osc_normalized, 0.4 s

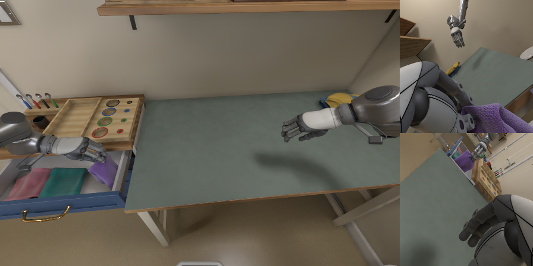R 538 -341 956, 30 10 -95, 4 99 12, 39, tips 14 23 134, 25 79 135, 7 79 135, -11 79 131. L 509 387 864, 14 -47 -87, -3 88 -48, 0, tips 18 -49 132, 26 -64 136, 6 -62 135, -11 -56 131. Base. Head 0 46. Camera 135 0 1401, 69 0 -72, 0 -100 0

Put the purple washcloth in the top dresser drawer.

[0.000, 0.000, 0.000, 0.000, 0.000, 0.000, 0.25, 0.000, 0.000, 0.000, 0.000, 0.000, 0.000, 0.000, 0.000, 0.000, 0.000, 0.000, 0.000, 0.002, 0.063, -0.140, 0.000, 0.000, 0.000, 1.00, 0.000, 0.000, 0.000, 0.000, 0.000, 0.000, 0.000, 0.000, 0.000, 0.000, 0.000, 0.000, 0.000, 0.000, 0.000, 0.000, 0.000]
